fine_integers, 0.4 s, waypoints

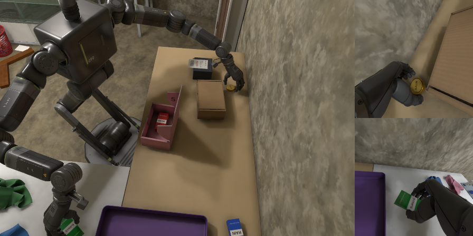R 417 -617 138, 19 -3 -98, -20 -98 0, 40, tips 15 18 124, 21 73 126, 4 74 125, -13 74 122, -27 70 109. L 627 408 27, 0 0 -100, -98 20 0, 62, tips 15 -8 125, 21 -86 126, 4 -86 126, -12 -86 122, -28 -88 109. Base. Camera 825 -597 1053, -28 51 -81, 87 49 1
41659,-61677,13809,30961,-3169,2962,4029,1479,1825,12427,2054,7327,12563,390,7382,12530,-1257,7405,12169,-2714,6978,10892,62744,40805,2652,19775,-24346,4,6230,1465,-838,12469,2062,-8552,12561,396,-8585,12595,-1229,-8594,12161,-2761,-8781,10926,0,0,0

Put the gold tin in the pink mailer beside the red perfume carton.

41583,-61709,13834,30964,-3252,2947,2650,1562,2938,12306,2110,6612,12444,402,7074,12470,-1236,7281,12190,-2718,6961,10890,62697,40831,1692,19794,-24353,-9,6326,1462,-867,12469,2059,-8568,12561,398,-8601,12597,-1227,-8610,12162,-2755,-8781,10926,-7,13,-6
